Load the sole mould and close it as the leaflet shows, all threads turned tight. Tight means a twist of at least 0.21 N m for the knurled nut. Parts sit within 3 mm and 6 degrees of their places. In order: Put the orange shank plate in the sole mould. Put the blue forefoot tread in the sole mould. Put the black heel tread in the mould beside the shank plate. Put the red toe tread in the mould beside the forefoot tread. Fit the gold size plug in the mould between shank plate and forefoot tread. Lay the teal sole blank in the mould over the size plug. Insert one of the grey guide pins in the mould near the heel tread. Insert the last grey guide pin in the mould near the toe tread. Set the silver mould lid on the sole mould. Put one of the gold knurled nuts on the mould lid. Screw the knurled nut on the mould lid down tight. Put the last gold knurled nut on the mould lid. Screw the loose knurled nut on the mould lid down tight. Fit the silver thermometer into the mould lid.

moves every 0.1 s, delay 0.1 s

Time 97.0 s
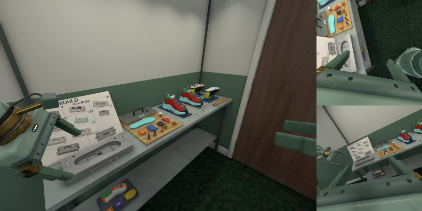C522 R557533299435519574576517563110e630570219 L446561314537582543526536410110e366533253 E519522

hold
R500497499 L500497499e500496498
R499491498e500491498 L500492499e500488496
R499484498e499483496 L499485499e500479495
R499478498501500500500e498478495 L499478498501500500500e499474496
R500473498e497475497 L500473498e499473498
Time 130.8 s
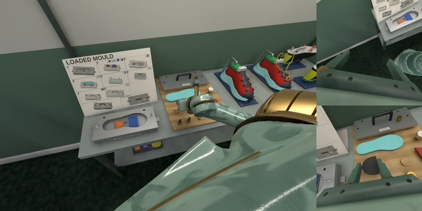C552 R528626354485571569597499522045e604589285 L388550247485583554589536470110e394517146 E463552

R436500483e436543499
R436500483
R437499483
R437500483
R437500483
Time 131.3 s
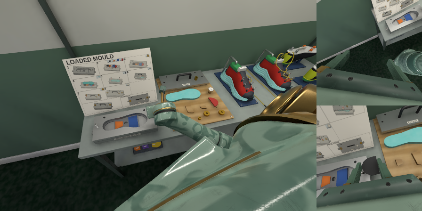C552 R491626344485571569597499523045e563612284 L388550247485583554589536470110e394517146 E463552

R437500482
R437500482
R438500483
R437500483
R439503483
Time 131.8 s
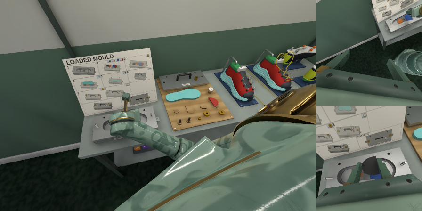C552 R457626335485571569597499522045e532612281 L388550247485583554589536470110e394517146 E463552

R450511486
R464520490500500501500
R481523495
R494521498
R500514500
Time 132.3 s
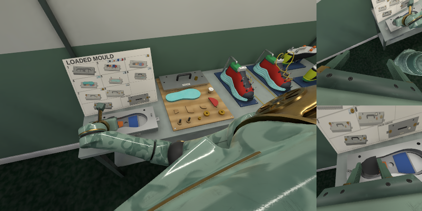C552 R440633330485570570597499522045e519608281 L388550247485583554589536470110e394517146 E463552

hold
hold
hold
R502503499
R502507498
R501510499
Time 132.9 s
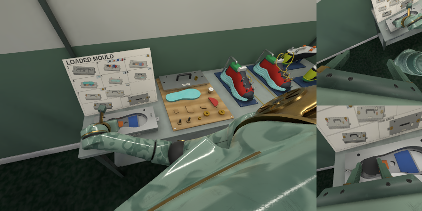C552 R440636330484570569597499523045e520608282 L388550247485583554589535470110e394517146 E463552

R500510500
R500508500
R501505500
R501502500
hold
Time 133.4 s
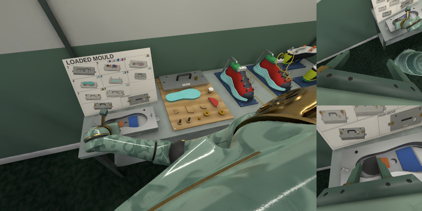C552 R440640330484570569597499522045e521609282 L388550247485583555589535470110e394517146 E463552

hold
R500500500500499499510
R500500500500499500504
R500500500500500500500
R500499500
R500498500
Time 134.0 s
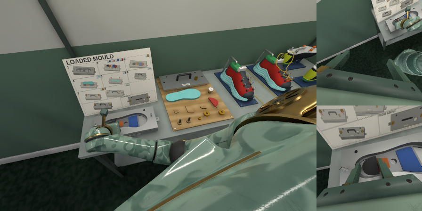C552 R440641330484570569597499523049e520608282 L388550247485583554589535470110e394517146 E463552

R501493500
R501487500
R507487501
R515491503
R526497506
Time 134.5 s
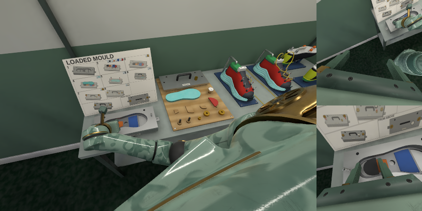C552 R442636330484570569597499523049e523609282 L388550247485583555589535470110e394517146 E463552

R535501508
R531504508
R520507505
R509510502
R503511500
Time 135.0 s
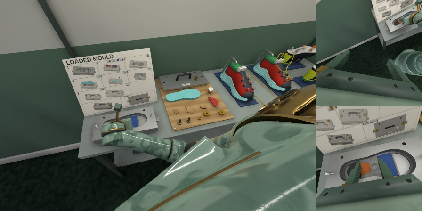C552 R455638333484570569597499523049e534612283 L388550247485583555589535470110e394517146 E463552

R500508500
R498503499
R495500499
R492499498
R491499498
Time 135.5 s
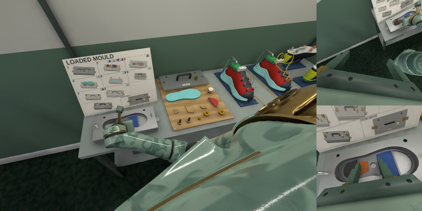C552 R454641333484570569597499523049e533612283 L388550247485583555589536470110e394517146 E463552

R491500498
R494500498
hold
R500496500
R501492501
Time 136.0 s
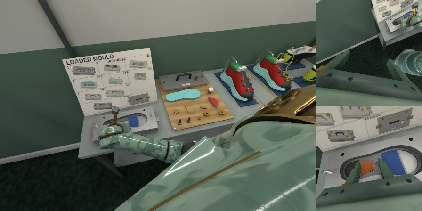C552 R451640332485570569597499523049e531612282 L388550247485583554589535470110e394517146 E463552

R509486502
R519481504
R517485504
R509493502
hold
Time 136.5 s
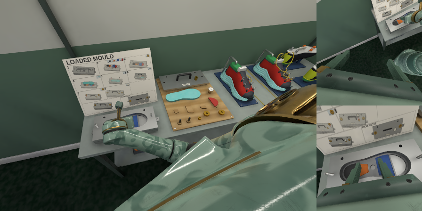C552 R457634334484571569597499523049e534613282 L388550247485583555589536470110e394517146 E463552

hold
R504487501500500500511
R513476503499500500500
R532479508
R550489514498499499500
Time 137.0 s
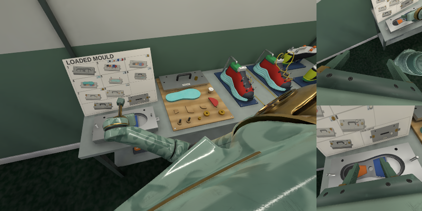C552 R461627335484571568597499523060e538613281 L388550247485583555589535470110e394517146 E463552

R559496517497499499500
R561499517497499499500
R562501517497500499500
R561501517497499499500
R561500517497499499500
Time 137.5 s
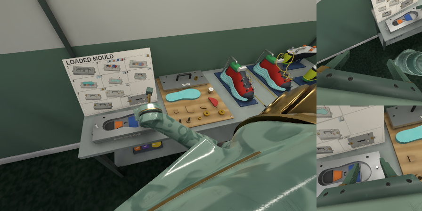C552 R488626342484574565597499525060e560613282 L388550247485583555589535470110e394517146 E463552

R561500517497499499500
R561500516497499499500
R561501516496499499500e559465502
R561500516496499499500e555461498
R561500517497499499500e550457495
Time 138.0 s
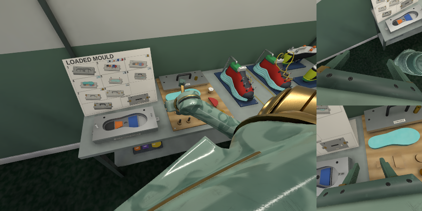C552 R524626352483579559596500528060e598595285 L388550247485582555589535470110e394517146 E463552

R560500517497499499500e543458491
R561500517497500499500e534461488
R561499517497500498500e527467485
R561499517497499498500e521471485
R561500517497499499500e516475487
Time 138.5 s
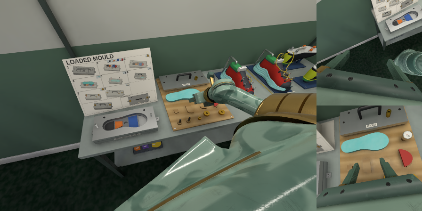C552 R552627360483582554596500529060e614578280 L388550247485582555589535470110e394517146 E463552

R560501516498500499500e512479490
R552505514499500499500e508486493
R541511511499500499500e504493497
R524515507e500501499
R510516503
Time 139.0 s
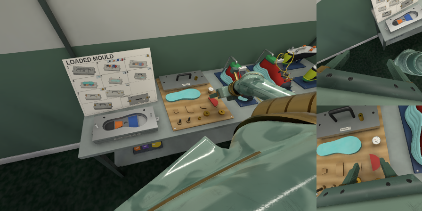C552 R582630368483585550595501531060e619569276 L388550247485583555589535470110e394517146 E463552

R502511500500500499500
hold
hold
hold
R500506504
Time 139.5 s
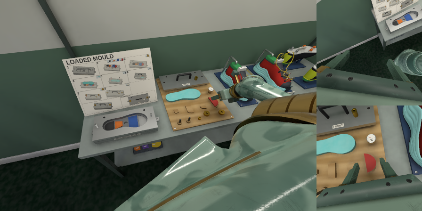C552 R583634368484585550595500531060e619570276 L388550247485583555589536470110e394517146 E463552

R499514507
R498519508
R498520507500499500500
R499516504
R500511501
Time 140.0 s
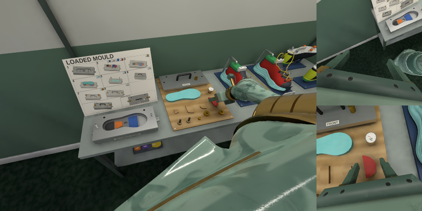C552 R582642372484585550595500531060e617572280 L388550247485583554589535470110e394517146 E463552

R500506499
hold
hold
hold
R500500500500500500460
R500500500500500500460
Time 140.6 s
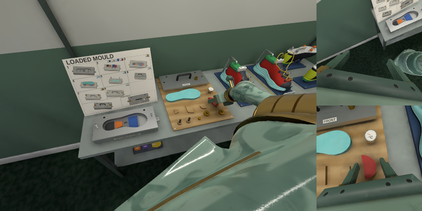C552 R582644372483585550595500531047e616574280 L388550247485583554589536470110e394517146 E463552

R500499500500500500460
R500499500500500500490
R500500500500500500490
R500500500500500500490
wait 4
R500485499e502497496
R496470498
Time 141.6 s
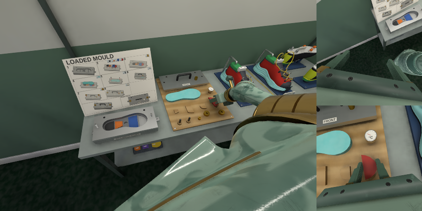C552 R582644372484585550595500531038e617573280 L388550247485583554589535470110e394517146 E463552

R482460494500501500500
R467460490
R453472486500501500500
R443488482e494507514
R438497481500501500500e489514520
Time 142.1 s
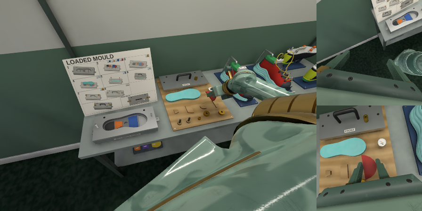C552 R567627367485585550595499530038e617571282 L388550247485583554589536470110e394517146 E463552

R438499481e485516526
R439499481500501501500e480517530
R439499480500502501500e473524530
R439500480e463533526
R439501481499501501500e453542518
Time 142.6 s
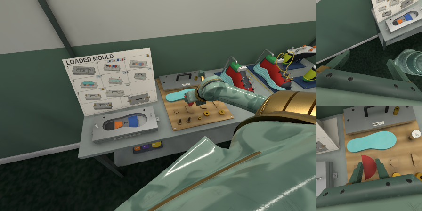C552 R534626356486585552596499527038e604583297 L388550247485583554589536470110e394517146 E463552

R439500480499501501500e444546510
R438500480e437545505
R438499480500501500500e432540500
R438499481e431532496
R438500481500501501500
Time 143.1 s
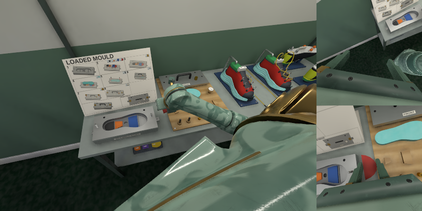C552 R505626347487585551597500525038e578602299 L388550247485583554589536470110e394517146 E463552

R440502481500501501500
R451510484
R464519488
R481523493500500500500
R494520497
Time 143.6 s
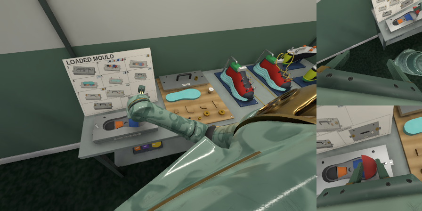C552 R477630339488585552597500524038e551609297 L388550247485583554589535470110e394517146 E463552

R501512500
hold
R501501500
hold
hold
R501503499
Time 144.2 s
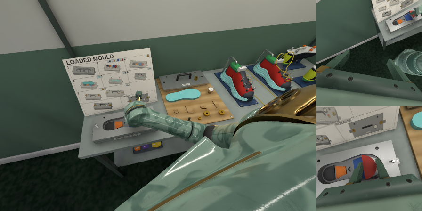C552 R475636338488585552597500524038e551609297 L388550247485583555589535470110e394517146 E463552

R501507498501501500500
R500511498
R500512499
R501509500
R501506500
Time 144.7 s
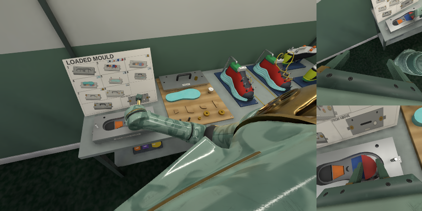C552 R475640337488584553597499523038e552609297 L388550247485583555589535470110e394517146 E463552

hold
hold
hold
R500500500500500500510
R500500500500500500504
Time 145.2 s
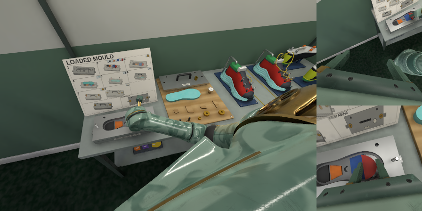C552 R475641337488584553597499523038e552609297 L388550247485583555589535470110e394517146 E463552

hold
hold
R500499500
hold
R500494500
R500487500
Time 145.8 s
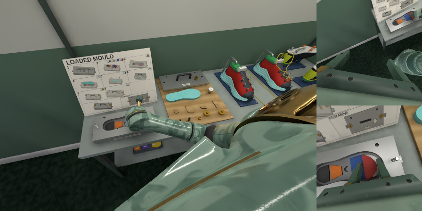C552 R475640337488584553597499523042e552609297 L388550247485583554589535470110e394517146 E463552

R496486499
R488491497
R479496495
R471500493
R472503493
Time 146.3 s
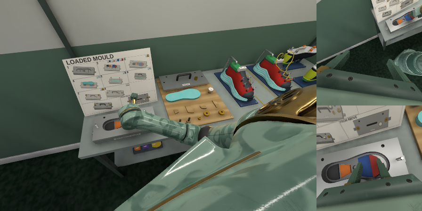C552 R467637336488584553597499523042e543609296 L388550247485583554589536470110e394517146 E463552

R481507495
R491509498
R497510499
R500508500
R503504500
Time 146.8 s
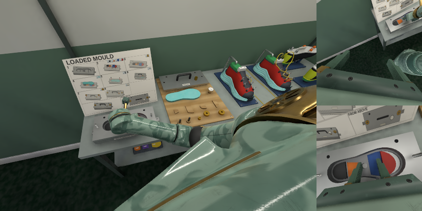C552 R462641334488584553597499523042e539609296 L388550247485583554589535470110e394517146 E463552

R506500501
R510499502
R511500503
R511500502
R508500501
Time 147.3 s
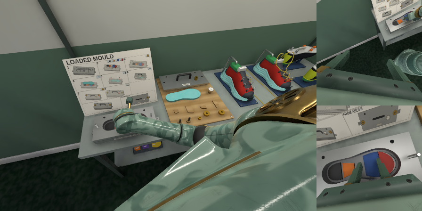C552 R466641335488584553597499523042e543609297 L388550247485583555589535470110e394517146 E463552

hold
R500497500
R500493500
R504487501
R511482503
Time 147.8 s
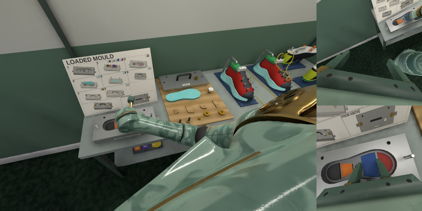C552 R468638336488584552597500523042e544609297 L388550247485583555589535470110e394517146 E463552

R513484503
R508492502
hold
R500499500
hold
